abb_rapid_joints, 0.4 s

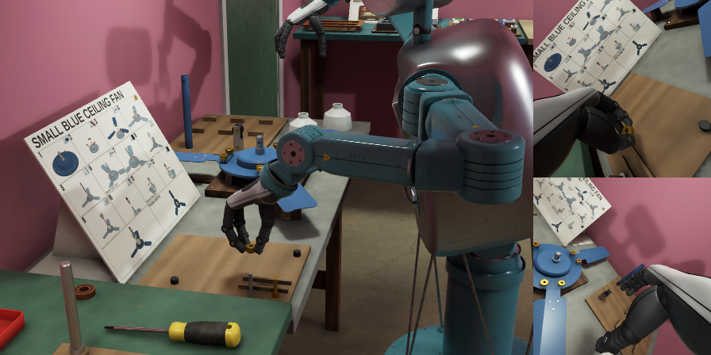R joints 150 67 -88 129 98 -85 51, 468 -230 273, 0 0 -100, 97 26 0, 86, tips 15 -4 124, 21 97 125, 4 98 125. L joints 110 112 -92 129 85 -51 5, 434 441 66, 0 0 -100, -98 22 0, 12, tips 15 -33 125, 25 -60 126, 6 -60 125. Torso joints 96. Base. Camera 146 1512 616, 22 -91 -36, -97 -23 -2
T_ROB_R: MoveAbsJ [149.9,66.7,-87.9,129.4,98.2,-85.1,50.6], vmax, fine, tool0;
T_ROB_R: g_MoveTo 86.4;
T_ROB_R: Set_thumb [14.8,-4.1,124.1];
T_ROB_R: Set_index [21.0,97.1,125.3];
T_ROB_R: Set_middle [4.1,97.6,125.3];
T_ROB_L: MoveAbsJ [110.2,111.8,-91.6,128.6,85.4,-51.3,5.2], vmax, fine, tool0;
T_ROB_L: g_MoveTo 11.6;
T_ROB_L: Set_thumb [14.5,-33.5,124.8];
T_ROB_L: Set_index [24.7,-60.1,126.2];
T_ROB_L: Set_middle [5.9,-60.0,124.9];
Set_torso [96.0];
Set_base [0.0,0.0,0.0];

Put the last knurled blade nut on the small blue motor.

T_ROB_R: MoveAbsJ [150.0,66.7,-87.8,129.4,98.3,-85.1,50.6], vmax, fine, tool0;
T_ROB_R: g_MoveTo 86.8;
T_ROB_R: Set_thumb [14.9,-4.5,124.1];
T_ROB_R: Set_index [21.0,96.5,125.2];
T_ROB_R: Set_middle [4.2,98.0,125.3];
T_ROB_L: MoveAbsJ [115.5,105.4,-78.4,132.1,94.5,-66.4,9.0], vmax, fine, tool0;
T_ROB_L: g_MoveTo 0.0;
T_ROB_L: Set_thumb [16.8,-44.8,121.6];
T_ROB_L: Set_index [22.8,-51.5,123.3];
T_ROB_L: Set_middle [5.8,-56.6,123.2];
